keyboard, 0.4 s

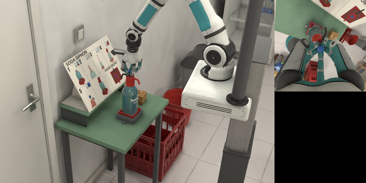R -17 1011 1796, -7 98 19, 83 -4 56, 12, tips 0 -17 145, 16 -7 146, 12 8 145, -5 10 143, -12 -2 144. Camera 1311, 1 53 85, 100 -2 0

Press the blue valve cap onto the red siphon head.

> a1 r6 x3
